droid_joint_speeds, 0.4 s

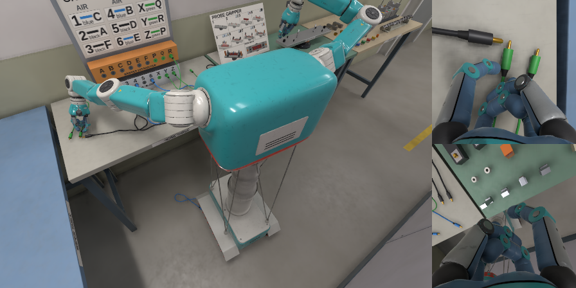R joints 62 95 -36 114 -75 94 19, 400 -404 1118, 19 7 -98, -92 -33 -20, 0, tips 0 18 95, 15 0 123, 0 -16 68, -15 0 123. L joints 62 48 -47 15 -133 92 114, 463 664 857, -37 34 -87, -63 60 50, 0, tips 0 -18 96, 15 0 123, 0 16 68, -15 0 123. Torso joints 448. Base. Camera -424 404 1597, 55 -29 -78, -45 -89 1

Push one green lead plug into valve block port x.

[0.01, -0.01, 0.00, 0.00, 0.00, 0.02, 0.01, 1.00, 0.000, 0.000, 0.000, 0.000, 0.000, 0.000, 0.000, 0.000, 0.000, 0.000, 0.000, 0.000, -0.01, -0.04, 0.07, -0.09, -0.06, -0.07, -0.03, 1.00, 0.000, 0.000, 0.000, 0.000, 0.000, 0.000, 0.000, 0.000, 0.000, 0.000, 0.000, 0.000, -0.002, 0.000, 0.000, 0.000]
